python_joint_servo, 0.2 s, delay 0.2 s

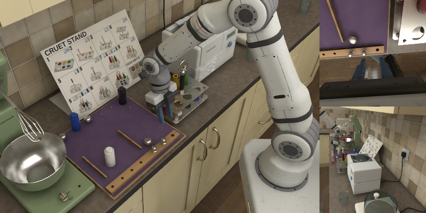R joints 29 25 117 3 51 10, 428 -196 122, -16 13 -98, -66 -75 1, 33. Torso joints 580. Base. Camera 449 650 1011, 0 -71 -70, -100 -1 1
arm.servo_j([0.509, 0.430, 2.035, 0.047, 0.883, 0.183])
arm.gripper.move(0.033)
torso.move(0.580)
base.move(0.000, 0.000, 0.000)

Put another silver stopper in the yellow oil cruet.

arm.servo_j([0.435, 0.498, 2.096, 0.084, 0.752, 0.224])
